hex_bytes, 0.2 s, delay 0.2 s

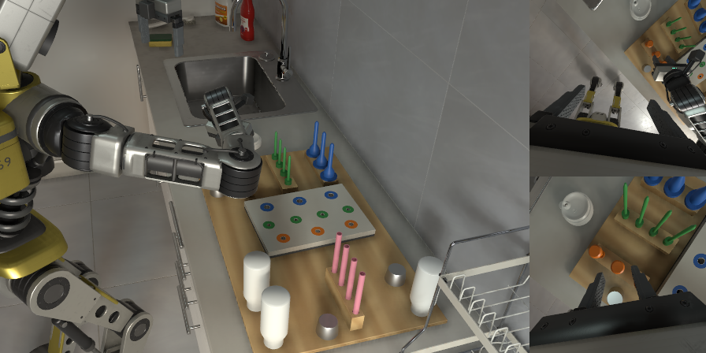R -52 832 1264, 19 91 36, 89 0 -46, 47. L -238 553 1311, 0 100 0, 77 0 -64, 110. Base. Camera 949, 1 58 81, 100 -2 0

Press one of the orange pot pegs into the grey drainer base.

7FD7FA83D80080080092E800800800800800800000800800800
